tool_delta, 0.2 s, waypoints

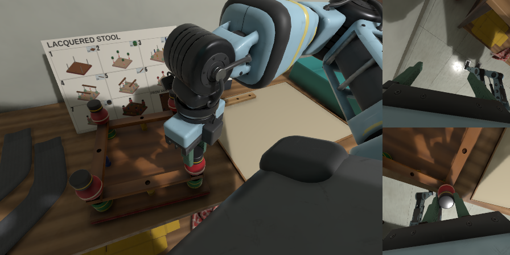R 8 312 215, 0 100 -1, 63 1 78, 35. L -536 312 -288, 0 100 0, 78 0 63, 110. Base. Head -39 47. Camera 468, 0 73 68, 100 0 0

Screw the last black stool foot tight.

R500500499500500556490 L500500500 B500500500 E500500
